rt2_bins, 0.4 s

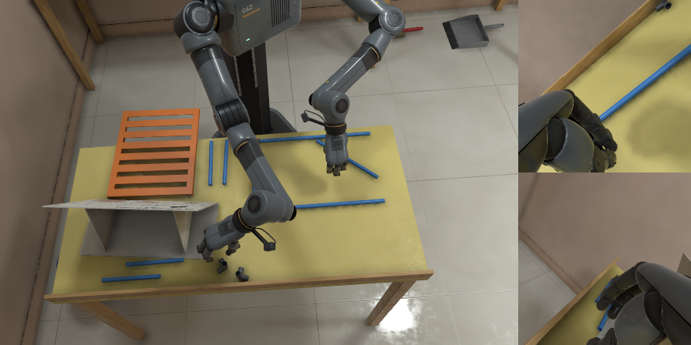R 620 -500 940, -4 -19 -98, -32 -93 19, 34, tips 17 21 124, 26 72 125, 6 72 125, -13 40 67. L 545 -52 843, 2 3 -100, -87 49 0, 0, tips 17 -40 123, 24 -52 125, 6 -51 124, -13 -42 60. Base. Camera 1050 -575 2051, -45 23 -86, 55 83 -6

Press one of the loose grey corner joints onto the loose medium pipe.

0 119 134 76 161 121 115 163 128 128 128 128 128 128 128 128 128 128 128 128 128 128 128 128 128 128 255 128 128 128 128 128 128 128 128 128 128 128 128 128 128 128
